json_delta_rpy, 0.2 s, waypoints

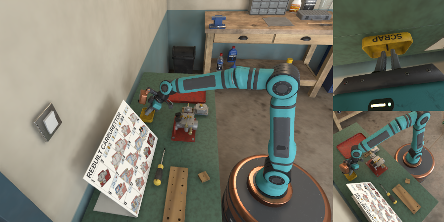R 858 56 36, 56 28 -78, -44 90 0, 14. Camera 338 846 871, 33 -67 -66, -91 -41 -4

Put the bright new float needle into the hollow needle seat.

{"arm": {"position": {"x": -2.0, "y": 0.1, "z": 30.4}}}
